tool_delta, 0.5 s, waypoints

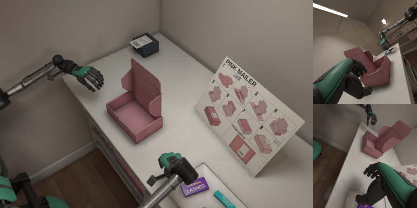R 19 937 482, 0 100 -1, -35 1 94, 66, tips 15 6 124, 21 87 126, 4 88 125, -13 88 122, -27 89 109. L -310 914 921, 61 72 -33, -64 69 33, 41, tips 15 -19 125, 21 -75 126, 4 -75 125, -12 -76 122, -28 -78 109. Base. Camera 1820, -2 75 66, 100 2 0

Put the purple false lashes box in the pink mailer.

R500500500500500500501t500500500i500500500m500500500r500499500l500501500 L506509490500500500501t500500500i500500500m500500500r500500500l500500500 B508493499
